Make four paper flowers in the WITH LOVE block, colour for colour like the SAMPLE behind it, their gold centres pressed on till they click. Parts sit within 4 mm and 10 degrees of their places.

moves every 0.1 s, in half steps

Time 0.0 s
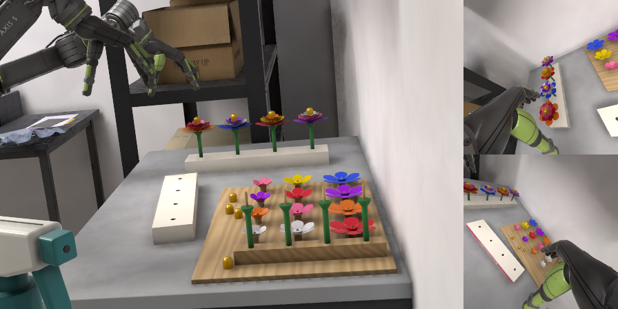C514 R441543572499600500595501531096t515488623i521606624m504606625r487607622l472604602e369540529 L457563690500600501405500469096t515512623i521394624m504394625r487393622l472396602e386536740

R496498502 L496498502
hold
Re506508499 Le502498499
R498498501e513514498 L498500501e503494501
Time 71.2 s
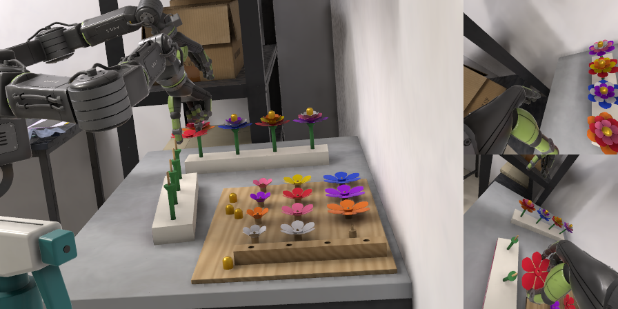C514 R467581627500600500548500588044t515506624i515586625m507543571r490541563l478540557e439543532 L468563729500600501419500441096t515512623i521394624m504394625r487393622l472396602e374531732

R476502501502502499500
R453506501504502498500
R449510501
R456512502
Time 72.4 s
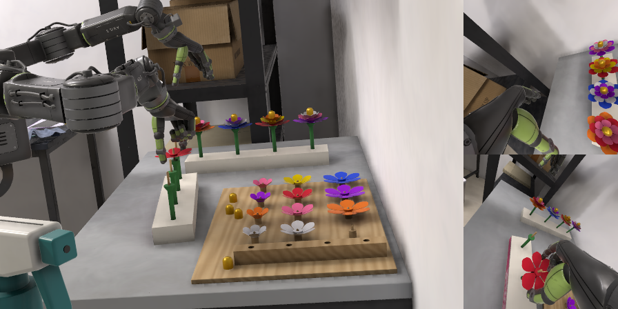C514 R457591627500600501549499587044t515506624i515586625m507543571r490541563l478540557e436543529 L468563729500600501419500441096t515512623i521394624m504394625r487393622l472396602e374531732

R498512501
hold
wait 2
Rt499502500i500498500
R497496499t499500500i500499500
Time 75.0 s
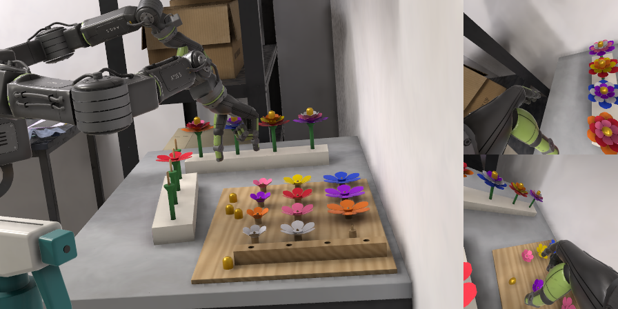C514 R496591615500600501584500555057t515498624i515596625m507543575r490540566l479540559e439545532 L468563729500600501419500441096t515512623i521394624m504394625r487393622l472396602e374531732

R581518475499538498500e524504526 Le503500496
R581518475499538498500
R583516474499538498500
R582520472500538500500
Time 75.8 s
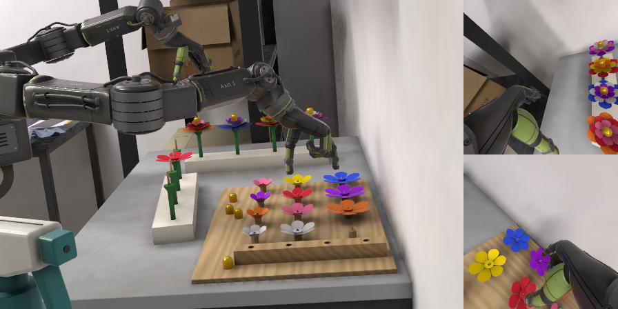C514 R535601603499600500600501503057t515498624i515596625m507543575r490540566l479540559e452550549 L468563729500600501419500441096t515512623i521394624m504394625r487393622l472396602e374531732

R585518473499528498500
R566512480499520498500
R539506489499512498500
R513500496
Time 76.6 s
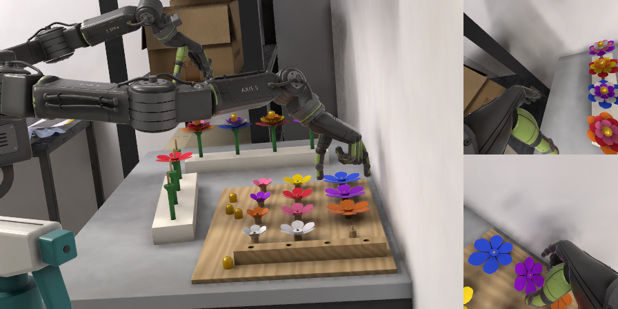C514 R548604599500600500599500490057t515498624i515596625m507543575r490540566l479540559e457552562 L468562729500600501419500441096t515512623i521394624m504394625r487393622l472396602e374531732

R498530501
R497536499e498508505
R497532499
R497522499
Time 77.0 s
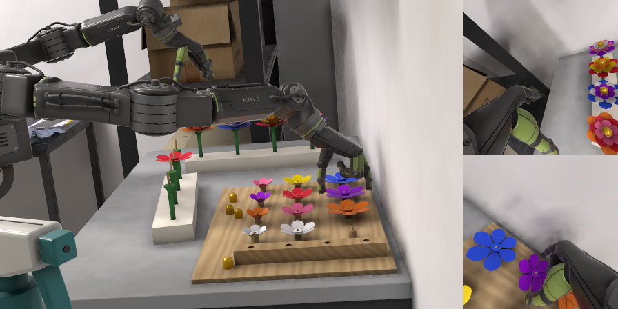C514 R548612599500600500600500490057t515498624i515596625m507543575r490540566l479540559e457554563 L468563729500600501419500441096t515512623i521394624m504394625r487393622l472396602e374531732

R496516502
R496506502
hold
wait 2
R497496499t500506500i500495500
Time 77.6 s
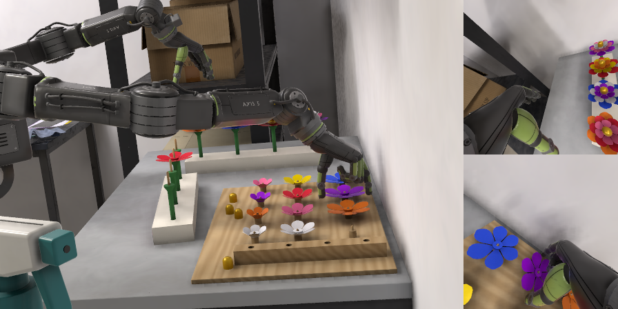C514 R548614599500600500600500490057t515498624i515596625m507543575r490540566l479540559e457555563 L468563729500600501419500441096t515512623i521394624m504394625r487393622l472396602e374531732

hold
Rt500505500i500495500
Rt500505500i500495500
Rt500505500i500495500
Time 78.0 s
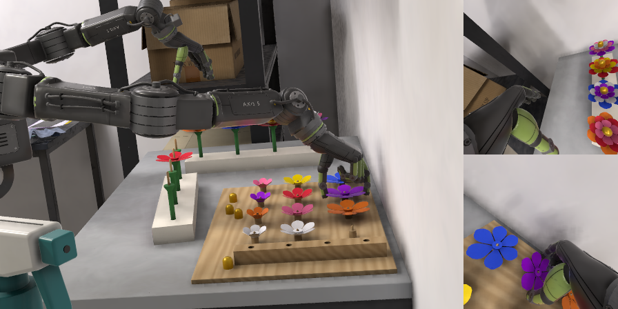C514 R548614599500600500600500490047t515504624i515589625m507543575r490540566l479540559e457555563 L468563729500600501419500441096t515512623i521394624m504394625r487393622l472396602e374531732

Rt499500500i500495500
R497496499i500495500
Rt500504500i500497500m500500499
R497492499i500499500m500500498r500500498l500500499
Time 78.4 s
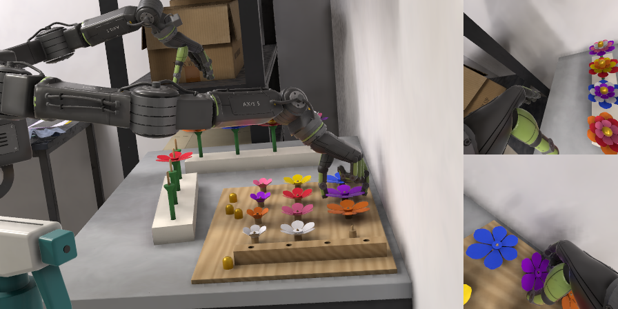C514 R548614599500600500600500490045t515504624i515585625m507543574r490540566l479540559e457555563 L468563729500600501419500441096t515512623i521394624m504394625r487393622l472396602e374531732

R496486500t501506500i500499500m500500497l500500498
R496478500t500504500r500501498l500500498
R497474499m500500498r499501498
R493466504
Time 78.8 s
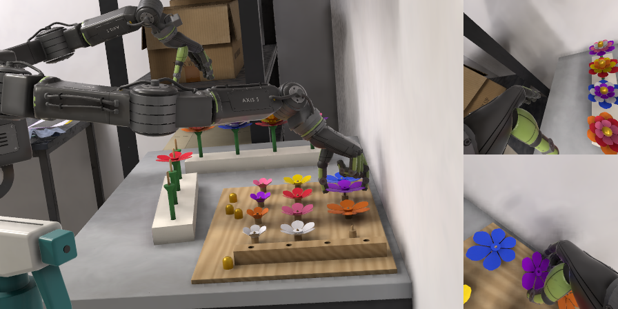C514 R548611599500600500600500490044t515506624i515586625m507543571r490541563l479540557e457554562 L468563729500600501419500441096t515512623i521394624m504394625r487393622l472396602e374531732

R482458509
R461456520500498500500
R432462534
R414466543500496500500
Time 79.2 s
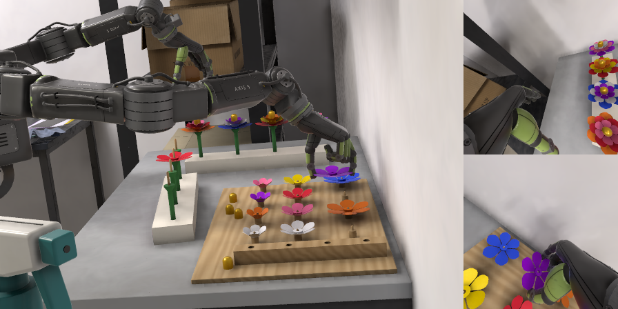C514 R540603603500600500600500491044t515506624i515586625m507543571r490541563l479540557e455551556 L468563729500600501419500441096t515512623i521394624m504394625r487393622l472396602e374531732

R407468546
R405470547500496500500e490486476
R405470547
R405470547501496502500
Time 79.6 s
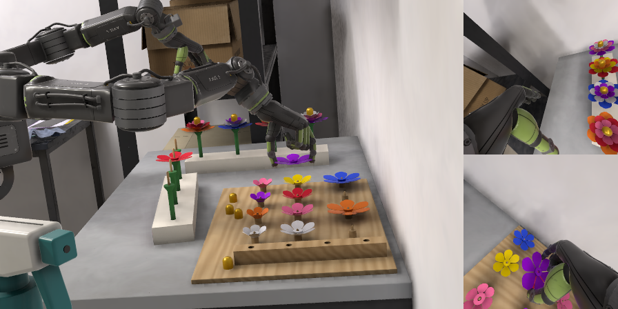C514 R520597613501600499600499494044t515506624i515586625m507543571r490541563l479540557e452549549 L468563729500600500419500441096t515512623i521394624m504394625r487393622l472396602e374531732

R406468549501496502500
R407470546501496502500
R405470547501496502500
R406470549499496503500
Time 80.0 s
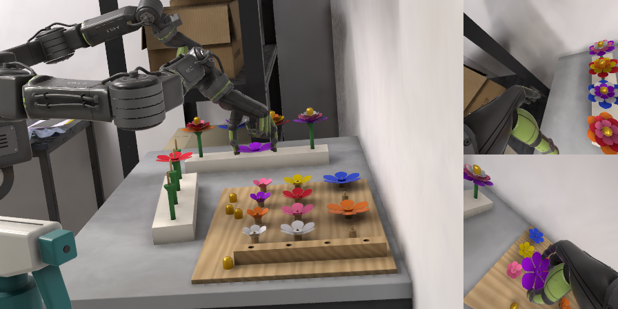C514 R500590622501600500600499497044t515506624i515586625m507543571r490541563l479540557e452548549 L468562729500600501419500441096t515512623i521394624m504394625r487393622l472396602e374531732

R406470549499496503500e514490524
R404472550501496502500
R404474550501496502500
R403478548499496503500
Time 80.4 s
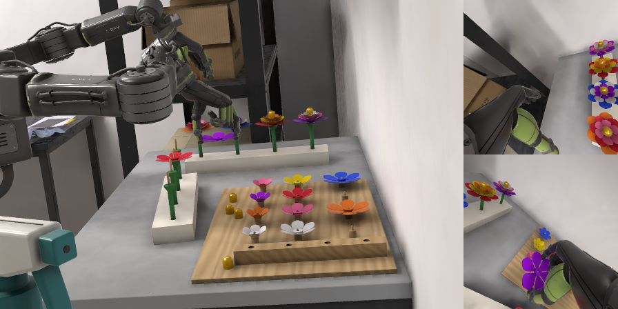C514 R480585632501600500600499499044t515506624i515586625m507543571r490541563l479540557e455546556 L468563729500600501419500441096t515512623i521394624m504394625r487393622l472396602e374531732

R404480550499496503500e525492559
R415484545e522480558
R434486533e516472550 Le504498498
R459490521500498500500e509476531 Le504500498
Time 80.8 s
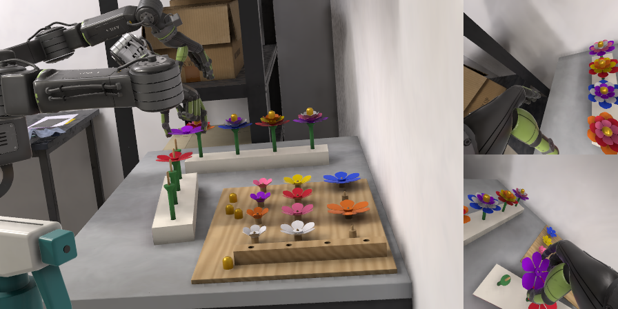C514 R463581641500600500600500501044t515506624i515586625m507543571r490541563l479540557e460542568 L468562729500600501419500441096t515512623i521394624m504394625r487393622l472396602e374530732

R482496509
R494498501
hold
hold
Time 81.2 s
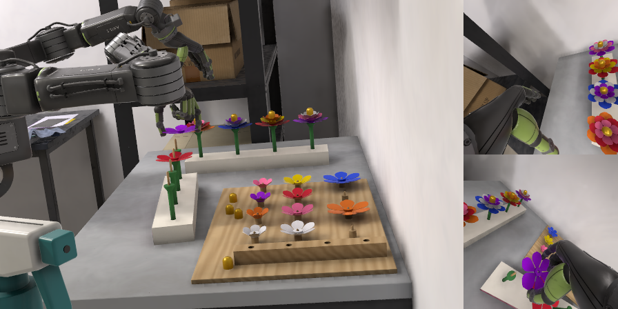C514 R461581642501600500600499502044t515506624i515586625m507543571r490541563l479540557e460541569 L468563728500600501419500441096t515512623i521394624m504394625r487393622l472396602e374531732

hold
R487502522e504490531
R477506543e509478554
R473508549499502498500e509474563
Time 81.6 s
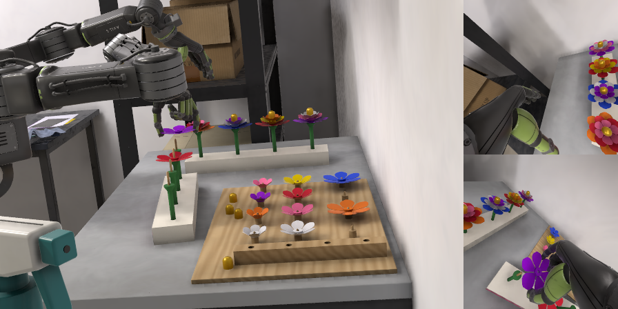C514 R459582646500600500600500502044t515506624i515586625m507543571r490541563l479540557e461539575 L468562729500600501419500441096t515512623i521394624m504394625r487393622l472396602e374531732

R477510543e505478555
R486512525499500498500e503486532
R492514506e499490512
R497514499e500494500
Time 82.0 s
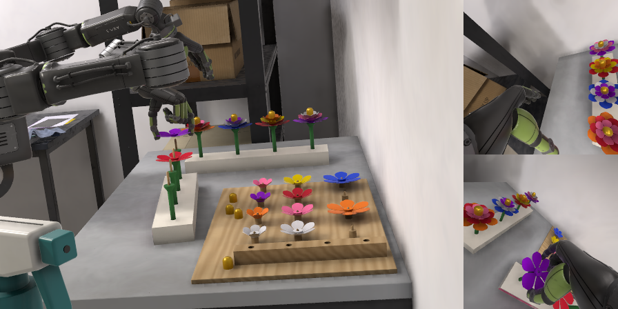C514 R456585652502600499600498501044t515506624i515586625m507543571r490541563l479540557e462535582 L468563729500600500419500441096t515512623i521394624m504394625r487393622l472396602e374531732

R497514499e500496500
R498518501e501504502
R497522499e501512502
R497522499e501514502
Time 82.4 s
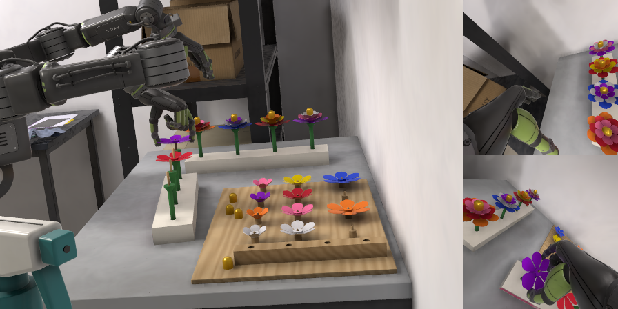C514 R456589652501600499600499501044t515506624i515586625m507543571r490541563l479540557e462536582 L468562729500600501419500441096t515512623i521394624m504394625r487393622l472396602e374531732

R497522499e501512502
R497512499
hold
hold
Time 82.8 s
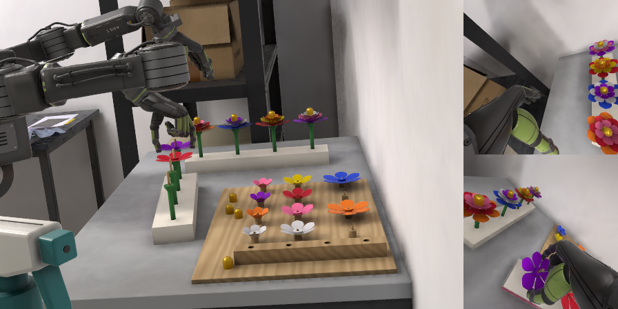C514 R456593652501600499600499501044t515506624i515586625m507543571r490541563l479540557e462537582 L468563729500600501419500441096t515512623i521394624m504394625r487393622l472396602e374531732

hold
hold
R498498501
hold
hold
R497498499
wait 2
Rt501502500
R498496501t500501500i500499500
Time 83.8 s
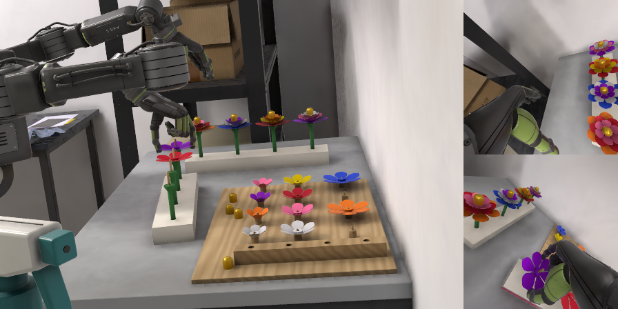C514 R456593652501600499600499501044t515506624i515586625m507543571r490541563l479540557e462537582 L468563729500600501419500441096t515512623i521394624m504394625r487393622l472396602e374531732

R498494501t500499500i500501500
R497490499t500497500i500503500
R497482499t500495500i500505500
R498472501t500491500i500509500m500500502r500500502l500500501
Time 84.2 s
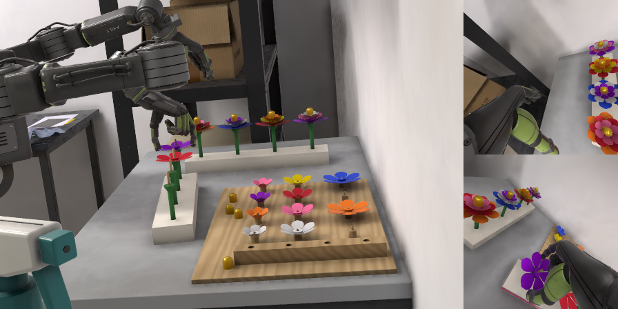C514 R456591652501600499600499501048t515503624i515590625m507543571r490541563l479540557e462536582 L468563729500600501419500441096t515512623i521394624m504394625r487393622l472396602e374531732

R508460498t500494500i500506500m500500503
R521454494r500500502l500500502
R552460483500502500500r500500502
R581474475t500501500
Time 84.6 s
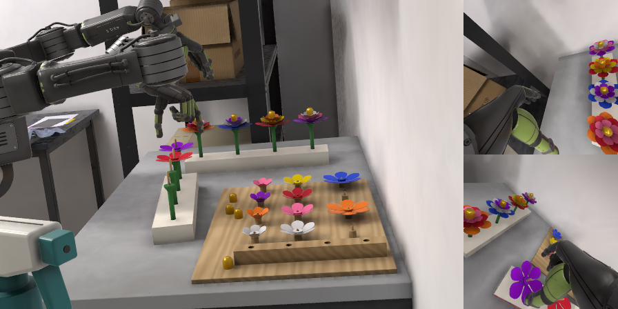C514 R462583650501600499600499501057t515497624i515596625m507543573r490541565l478540559e461533577 L468562729500600500419500441096t515512623i521394624m504394625r487393622l472396602e374531732

R597496470500504500500m500500501l501499501e491504446
R600512468e490506453
R599522471500504500500
R598526471
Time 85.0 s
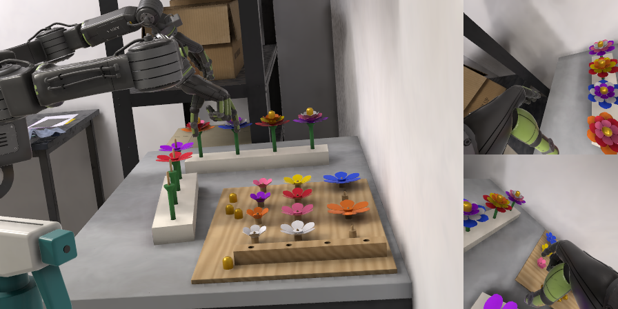C514 R484585644500600499600500498056t515498624i515596625m507543574r490541566l479539560e459535567 L468563729500600501419500441096t515512623i521394624m504394625r487393622l472396602e374531732

R596528472501504497500
R597528470501506497500
R598526471
R595528471500504500500
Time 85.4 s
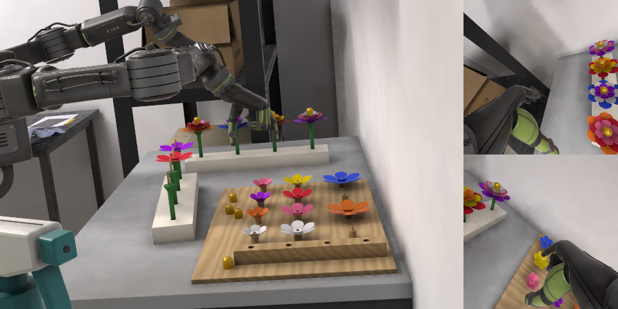C514 R506591638500600499600500495056t515498624i515596625m507543574r490541566l479539560e459539565 L468563729500600501419500441096t515512623i521394624m504394625r487393622l472396602e374531732

R596528472e504510513
R596528472501504497500e507510523
R596528472501504497500e511514535
R594528473499504498500e510520542
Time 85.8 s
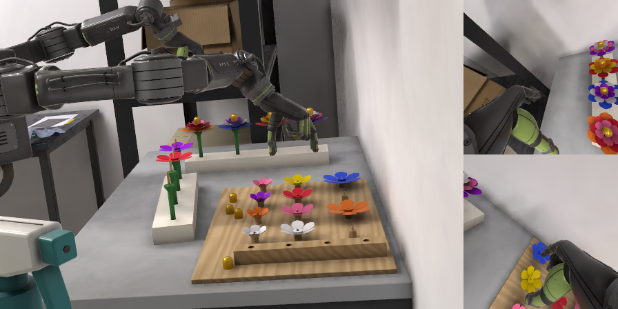C514 R528598631499600500600501492056t515498624i515596625m507543574r490541566l479539560e460541569 L468563729500600501419500441096t515512623i521394624m504394625r487393622l472396602e374531732

R594526473499504498500e512516556
R589526476e511522566
R571520480501502497500e510522564
R549514487
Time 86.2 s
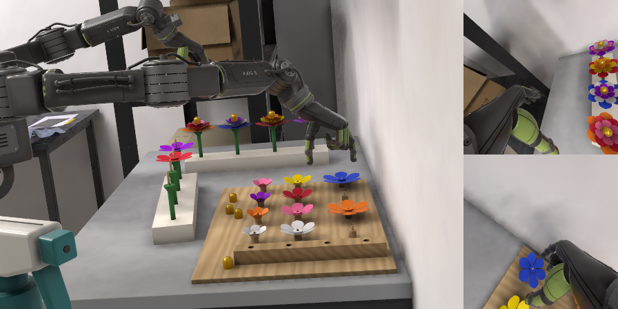C514 R547603626499600500600501490056t515498624i515596625m507543574r490541566l479539560e462545581 L468563729500600501419500441096t515512623i521394624m504394625r487393622l472396602e374531732

R524504495
R504500500
hold
hold
hold
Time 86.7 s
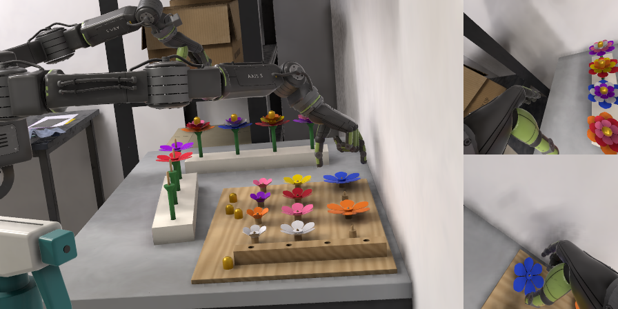C514 R551604625500600500599500490056t515498624i515596625m507543574r490541566l479539560e462546585 L468562729500600501419500441096t515512623i521394624m504394625r487393622l472396602e374531732

hold
R495498503
hold
R494496501
hold
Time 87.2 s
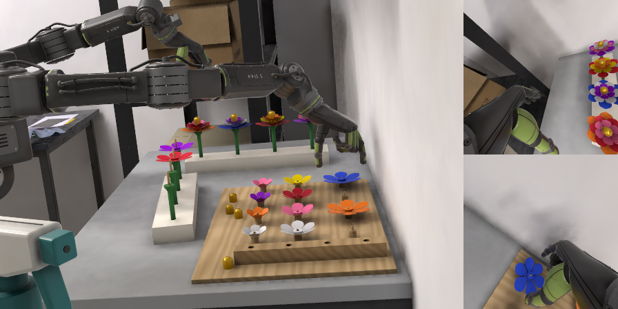C514 R551605626500600500600500490056t515498624i515596625m507543574r490541566l479539560e462546585 L468563729500600501419500441096t515512623i521394624m504394625r487393622l472396602e374531732

hold
hold
R497512499
R497530499
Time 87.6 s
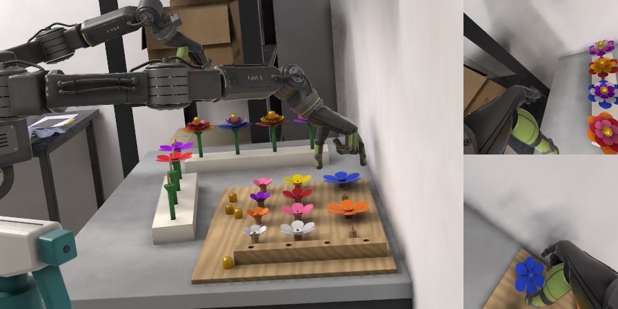C514 R551607625500600500599500490056t515498624i515596625m507543574r490541566l479539560e462547585 L468562729500600501419500441096t515512623i521394624m504394625r487393622l472396602e374531732

R496536500500498500500
R496532500
R496522500
R496516500
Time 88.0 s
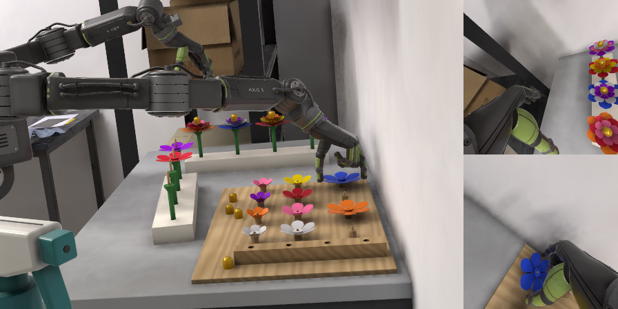C514 R551614625500600500600500491056t515498624i515596625m507543574r490541566l479539560e462551586 L468563729500600501419500441096t515512623i521394624m504394625r487393622l472396602e374531732

hold
hold
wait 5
Rt500506500i500495500
R497496499
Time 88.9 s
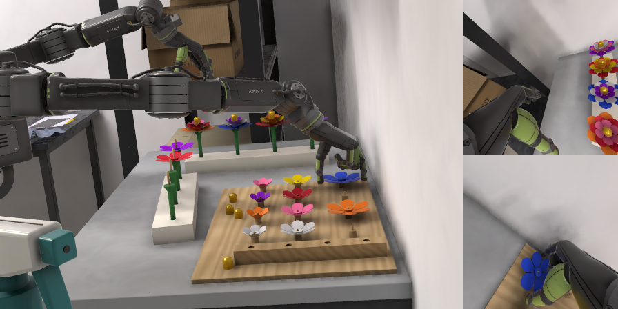C514 R551614625500600500600500491054t515499624i515594625m507543574r490541566l479539560e462551586 L468563729500600501419500441096t515512623i521394624m504394625r487393622l472396602e374531732

Rt500506500i500495500
R496496500t500506500i500495500
Rt500506500i500495500
Rt500501500i500495500
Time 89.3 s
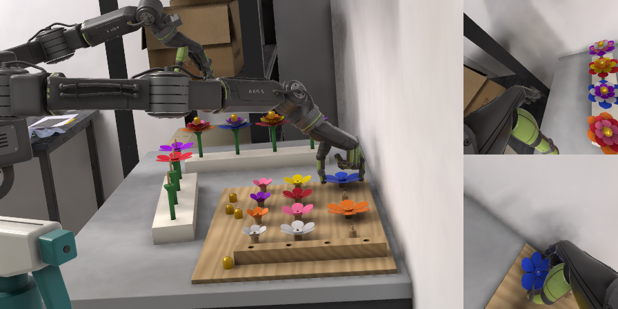C514 R551614625500600500600500491045t515506624i515587625m507543574r490541566l479539560e462551586 L468563729500600501419500441096t515512623i521394624m504394625r487393622l472396602e374531732

Rt500501500i500499500
Rt499504500i500497500m500500499r500500499l500501498
R496492500i500498500m500500497r500500498
R496486500r500500497l500500498
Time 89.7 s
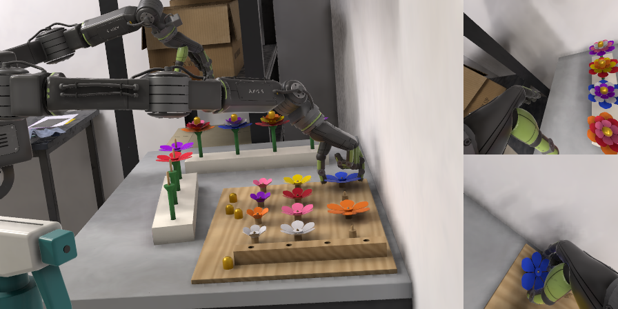C514 R551614625500600500600500491044t515506624i515586625m507543573r490541565l479540559e462551586 L468563729500600501419500441096t515512623i521394624m504394625r487393622l472396602e374531732

R496478500t500504500i500498500m500500498l500500498
R496474500m500500499
R493466499i500497500m500500499
R485458496500502500500
